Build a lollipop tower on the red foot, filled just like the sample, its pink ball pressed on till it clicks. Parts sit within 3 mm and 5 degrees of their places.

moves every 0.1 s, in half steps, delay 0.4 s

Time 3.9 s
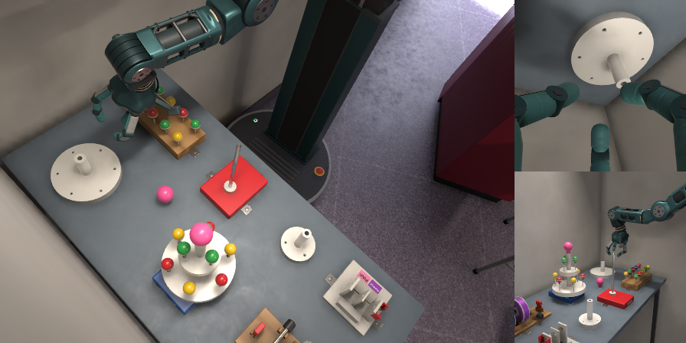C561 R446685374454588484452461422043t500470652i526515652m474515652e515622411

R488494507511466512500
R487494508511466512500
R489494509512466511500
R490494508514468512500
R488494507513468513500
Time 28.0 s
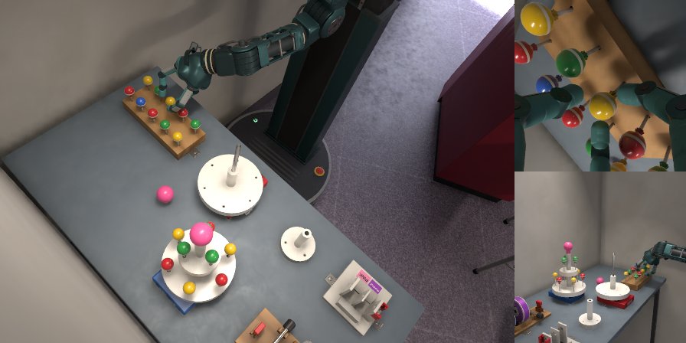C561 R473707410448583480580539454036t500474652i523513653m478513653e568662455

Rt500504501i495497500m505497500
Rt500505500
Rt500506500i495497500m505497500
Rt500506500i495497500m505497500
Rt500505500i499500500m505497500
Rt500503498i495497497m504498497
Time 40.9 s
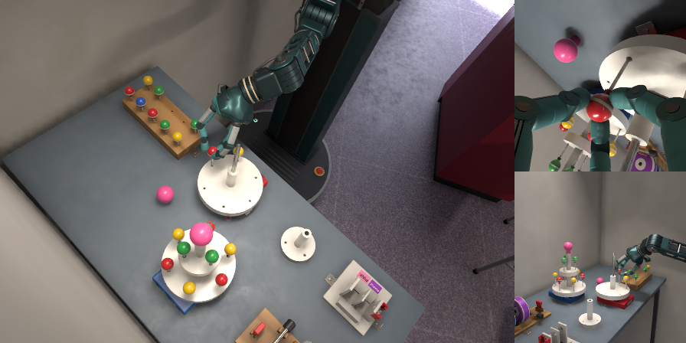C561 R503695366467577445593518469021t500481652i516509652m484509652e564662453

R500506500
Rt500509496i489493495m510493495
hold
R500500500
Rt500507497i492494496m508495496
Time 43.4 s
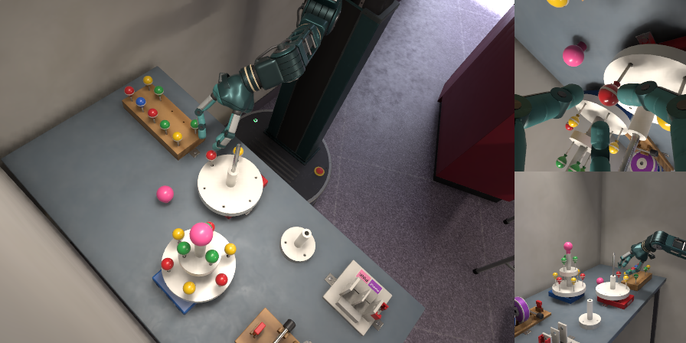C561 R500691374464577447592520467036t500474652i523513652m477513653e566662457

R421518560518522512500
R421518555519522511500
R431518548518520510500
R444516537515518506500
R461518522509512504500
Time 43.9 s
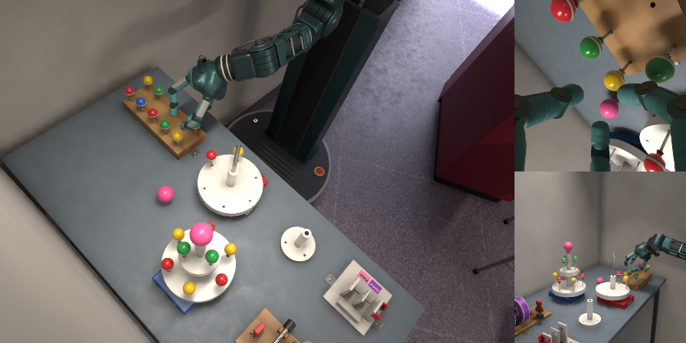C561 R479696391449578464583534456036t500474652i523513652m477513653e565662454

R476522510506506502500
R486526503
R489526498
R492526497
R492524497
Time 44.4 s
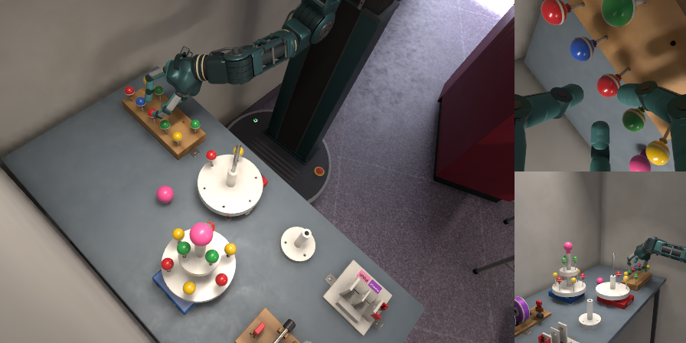C561 R465701400442579481575543450036t500474652i523513652m477513653e559662448

R496514499
hold
hold
Rt500503500i498499500m503498500
Rt500505500i496498500m505497500
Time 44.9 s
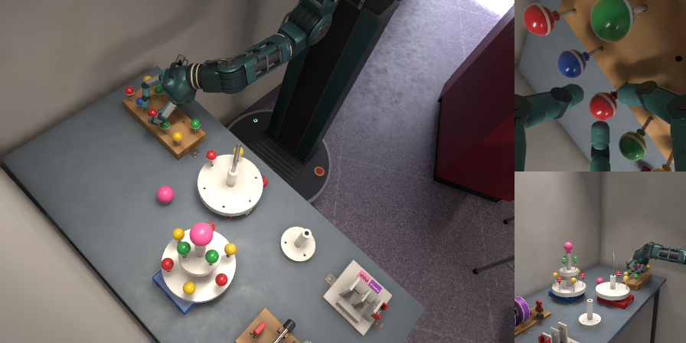C561 R463707399442579481575544450036t500474652i523513652m477513653e557661446

Rt500505500
Rt500505500i496498500m505497500
Rt500505500i496498500m505497500
Rt500505500i496498500m505497500
Rt500501499i499499499m502499498
Rt500504497i494497497m507496496
Rt500507496i490494495m511494494
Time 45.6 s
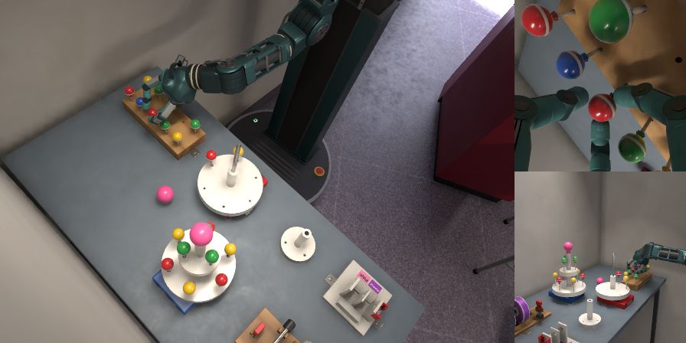C561 R463707399442579481575544450025t500480652i519511652m483510653e557661446

Rt500509496i489494494m511493494
R500496500t500508497i489494495
R500484500
R500468500
R501456498
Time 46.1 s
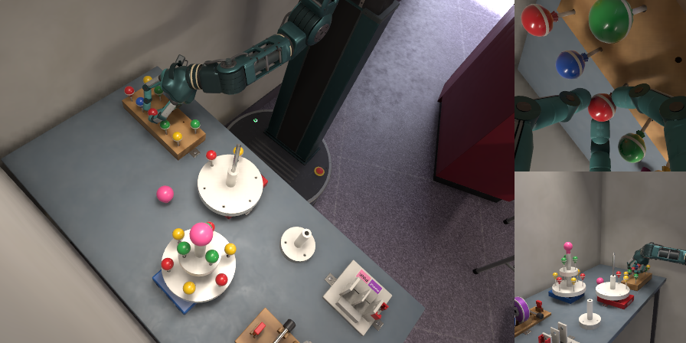C561 R463707399442579481575544450022t500482652i518510652m484509652e558661446

R501452496
R501458481500504500500
R502468462500506500500
R504472437500508500500
R506474417500512500500
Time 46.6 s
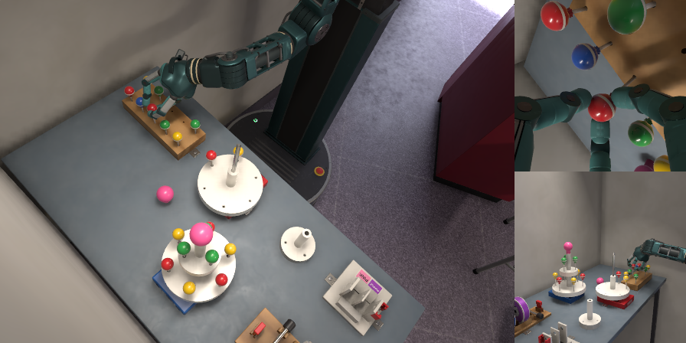C561 R463700399441579481575544450021t500482652i518510652m484509652e558661446

R509472405500512500500
R512470401500512500500
R516468402500510500500
R519466404500506500500
R525464406
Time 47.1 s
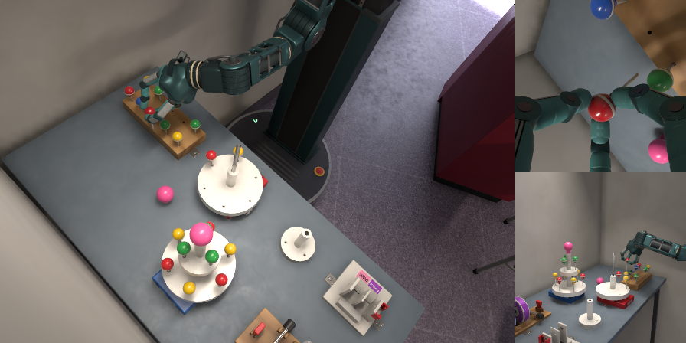C561 R464691384440579486571544444021t500482652i518510652m484509652e550658432

R532462410
R546464418498498499500
R561472425
R578486439
R589500454500502500500
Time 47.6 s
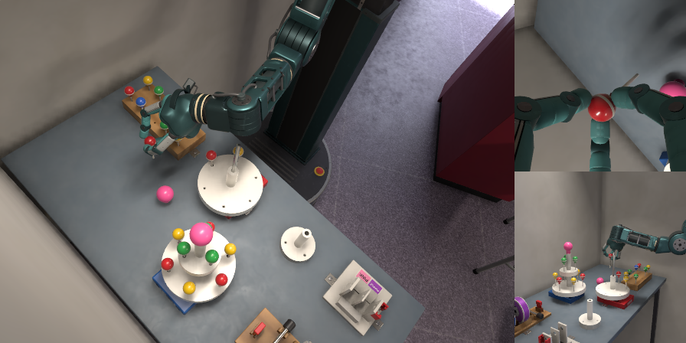C561 R470682358439578490567544440021t500482652i518510652m484509652e545648411

R595512468501506498500
R598522477501508498500
R593526484500508500500
R582530490500508500500
R557538495498506499500
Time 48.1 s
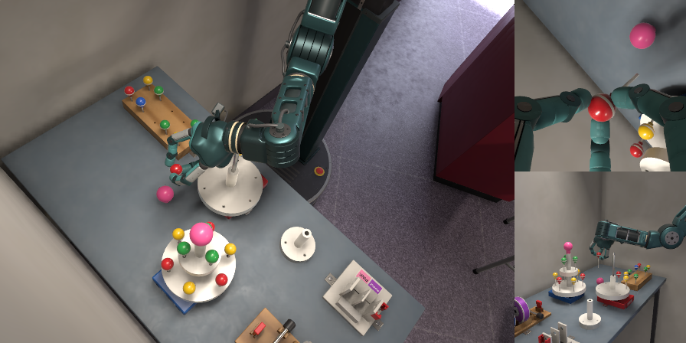C561 R489678341439578490566544440021t500482652i518510652m484509652e553642400

R536544498499504497500
R516542499
R503532499
R500518500
hold
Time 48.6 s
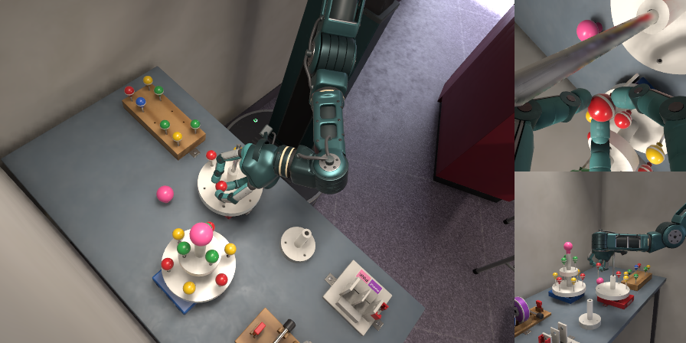C561 R510686338438578494562544435021t500482652i518510652m484509652e561639395

hold
hold
R499502502505500496500
R497504501510500492500
R497504501510500492500
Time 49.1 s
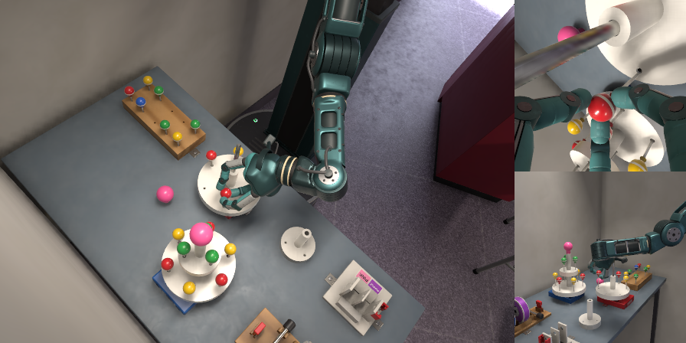C561 R512692338439579494562544435021t500482652i518510652m484509652e561638394

R498504499506500495500
R500504500
R500502500
hold
R500502500
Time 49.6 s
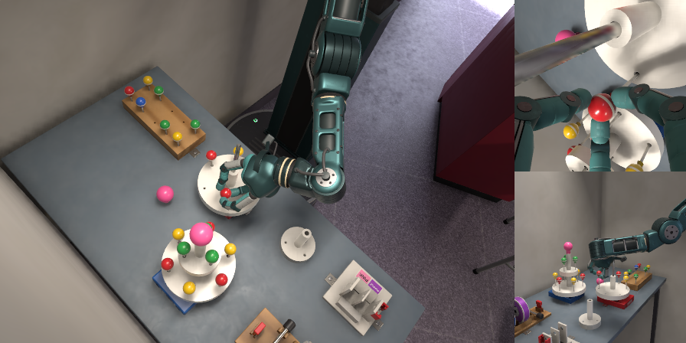C561 R511693338442582499564545437021t500482652i518510652m484509652e560635391

R500504500
R500504500
R500510500
R499518502
R501522503
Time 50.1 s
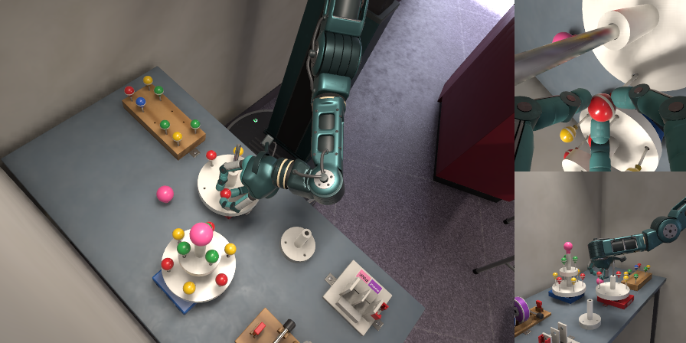C561 R511694338443582499564544438021t500482652i518510652m484509652e560635390

R501524503
Rt500507497i493495497m508496497
Rm503498500
Rt500499501i501501501m499500501
Rt500500501i500500501m500500501
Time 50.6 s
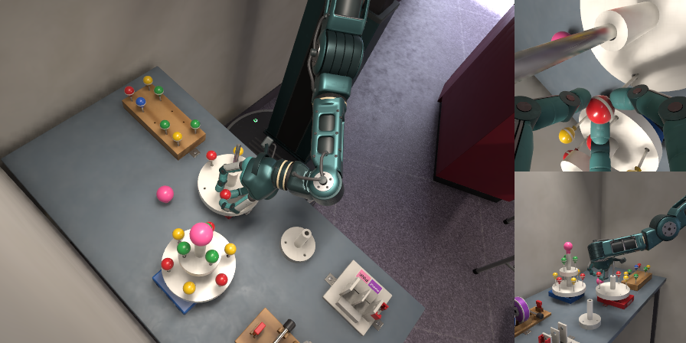C561 R512697339443582499564544438010t500486650i512507649m490506649e560633388

hold
Ri500500501m500500501
R500494500501498496500t500500501i501501501m499501501
R500480500499496487500
R499470502498494482500
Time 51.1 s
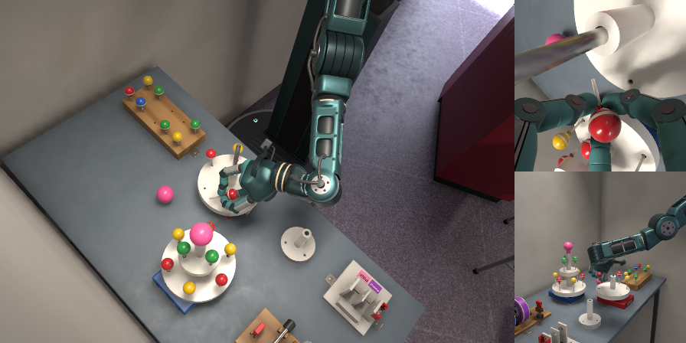C561 R511697338443582499564544438004t500489650i510506649m493504649e560632388

R499466504497492479500t500501500i499500500m501500500
R499466504496490478500t500501501i501500502m499501502
R499470502496490478500t500502501i500500502m500500502
R498474499499490477500t500502501i499499502m501500502
R498476499500492478500t500503501i497498501m503498501
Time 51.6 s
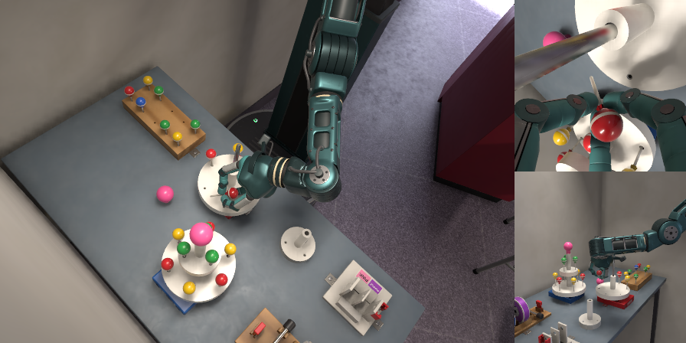C561 R512693338452587497571537440005t500489651i511506650m492505650e558639395

R497482501500492478500t500504500i496498500m504498500
R497486501499490477500t500503500i499499499m503498499
R497490498499490477500t500503498i494497497m505497497
R497496498500492478500t500506496i490494494m509495494
R497500498500492478500t500508495i488493493m511494493
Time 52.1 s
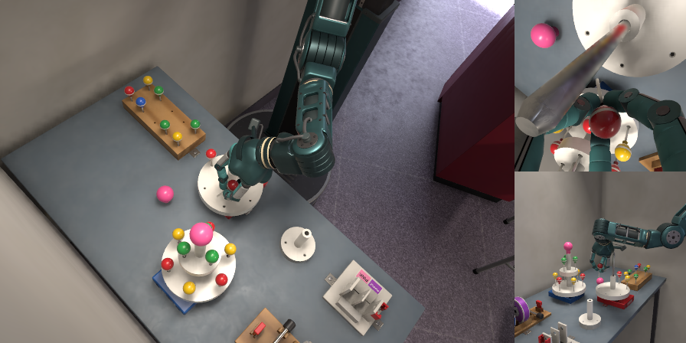C561 R512686338472596492582520446003t500491653i510506653m492504653e554642398

R497506498500492478500t500507496
R497510498501492477500
R497516498501492477500
R497520498500492478500
R497524498502492479500
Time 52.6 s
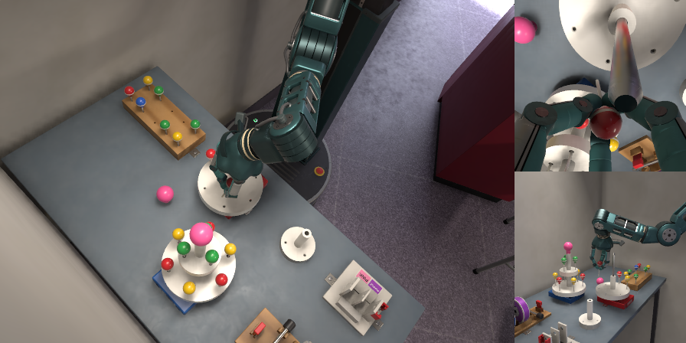C561 R512685338493599490588501453000t500493652i509505652m494503652e548640398

R497526498501494484500
R498528499500496493500
R500528500
R502526501
R502520501
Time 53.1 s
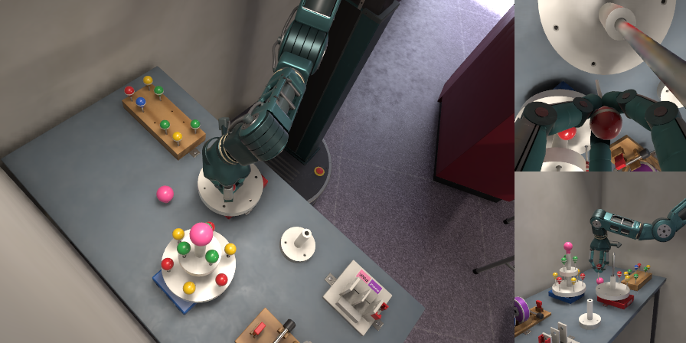C561 R512690337514599492590484460000t500493651i509505652m494503652e542637396

R500516500
R498510499
hold
hold
R499500502
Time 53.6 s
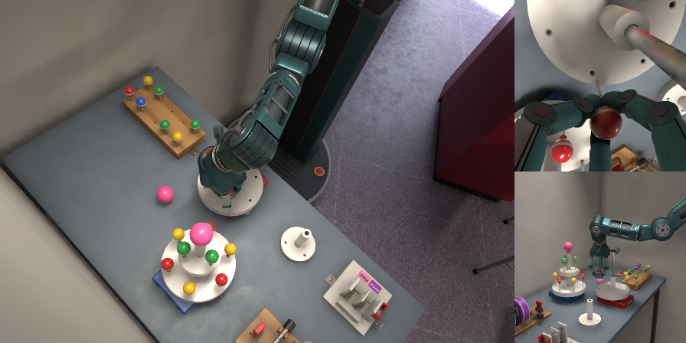C561 R512697337516598492590482461000t500493651i509505652m494503652e542637396

R495502504503500499500
R493502503
R494502501502500501500
hold
R499500502
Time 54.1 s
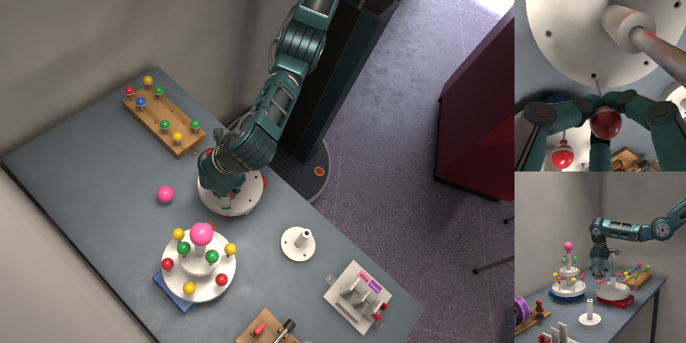C561 R511698338516598493590482461000t500493651i509505652m494503652e542637396

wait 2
R502500501i489493493m510496494
R502502501502500501500
hold
R500502500
R500504500
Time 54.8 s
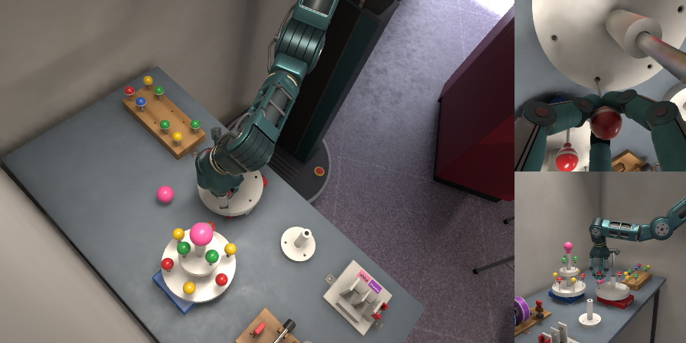C561 R510698338516599494590483460000t500493651i509505652m494503652e542636396

R500504500
R500504500m509496494
R500504500m509496494
R500510500m509496495
R500514500m510496495
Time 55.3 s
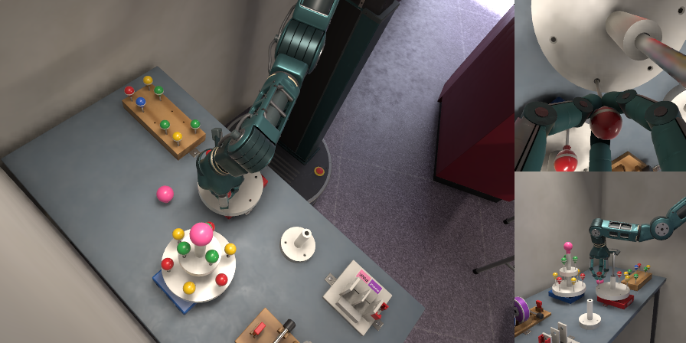C561 R511699338515599494590484460000t500493652i509505652m494503652e542636396

R500514500m510496495
R500512500m510496495
Rm510496495
Rm510496494
Rm510496494
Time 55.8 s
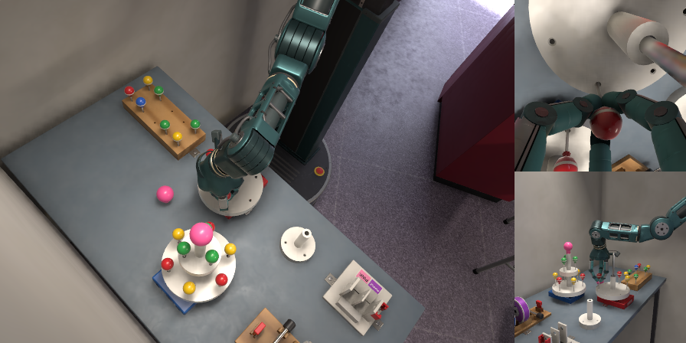C561 R511702338515599494590484460000t500493651i509505652m494503652e542636396

Rm510496494
Rm509496495
R499502502m509496495
R497502501m510496495
Rm510496495
Rm510496494
R500500500m510496494
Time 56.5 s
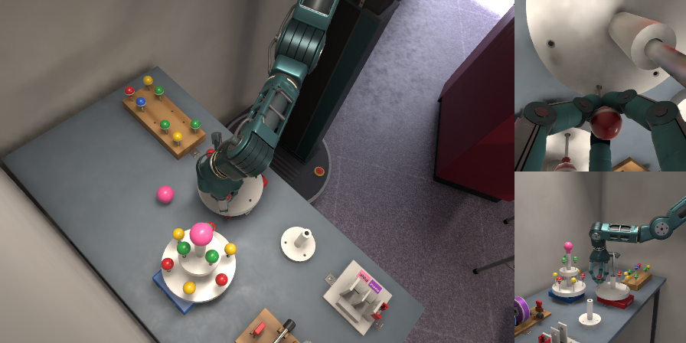C561 R511703338515599494590484460000t500493651i509505652m494503652e542636396

Rm510496494
Rm510496494
Rm510496494
Rt500505498i492495495m507497496
Rt500502500i497498499m503499499
Rt500499500i501500500m499500500
hold
Rt500498499i501501499m499501499
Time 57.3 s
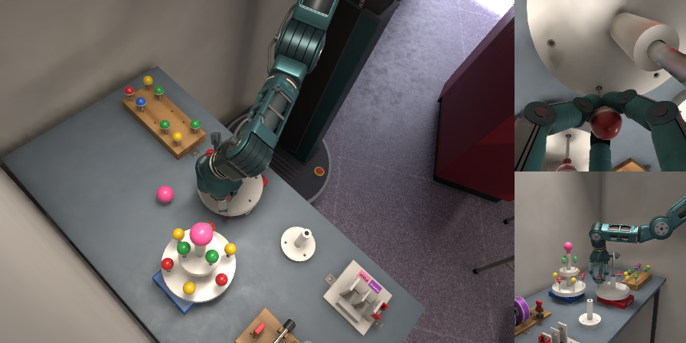C561 R510703338515599494590484460000t500493651i509505652m494503652e542636395

Rt500497500i502501500m498501500
Rt500494500i505503500m494504500
Rt500488500i509505500m489506500
Rt500484501i513507500m486508501
Rt500484501i513508500m486508501
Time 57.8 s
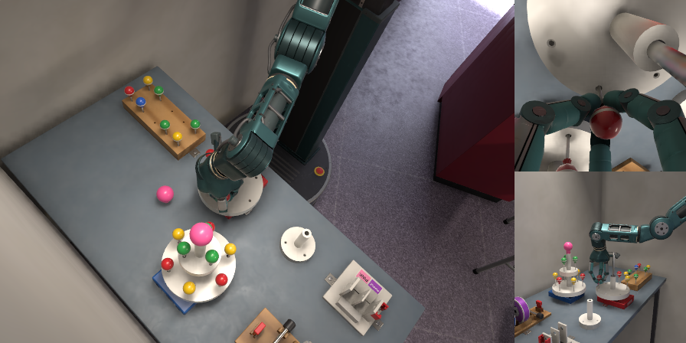C561 R510703338515599494590484460004t500491652i511506652m492504652e542636395

Ri508505500
Rm494503500
hold
hold
R500498500
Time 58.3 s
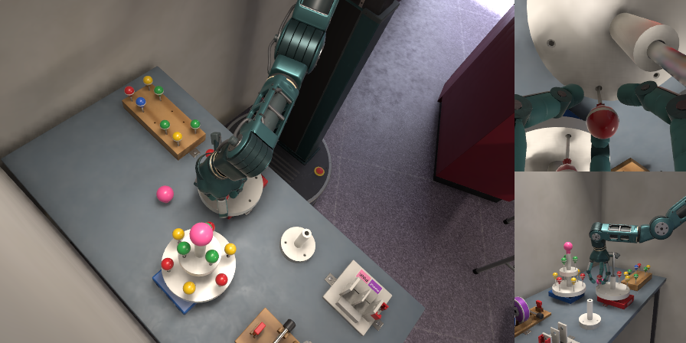C561 R510703338515599494590484460042t500471653i526515652m476514653e542636395

R499486502
R498472503
R497460505
R498456506
R499460504
R499470502
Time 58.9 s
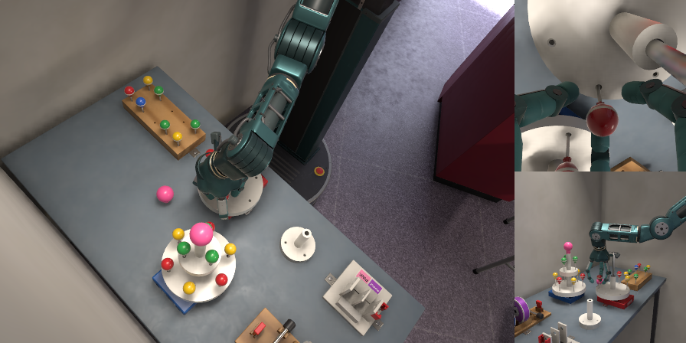C561 R510701338515599494590484460045t500469653i527515652m473516653e542636396

R500484500
R500496500
hold
hold
R489492495500504500500t500503500i498499500m503498500
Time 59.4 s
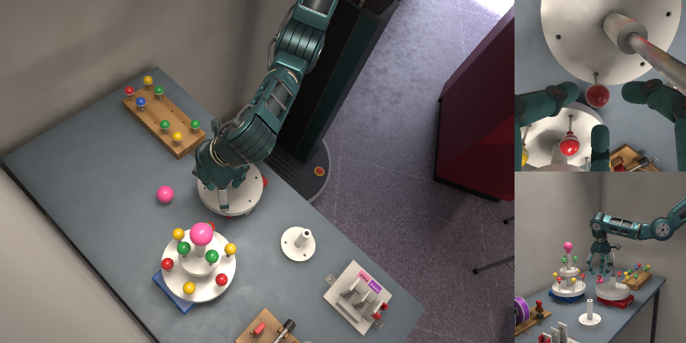C561 R510691339515599494590484460045t500469653i527515652m473516653e542637397

R476484489498508499500t500502499m502499499
R457480485497516501500t500506498i494496498m507496498
R442480485496526502500t500502500i497498500m502499500
R435484497493532500500t500502499i497499499m503498499
R435490514490534500500t500499501i501500501m499501501
R447498539487534501500t500501500i498499500m502499500
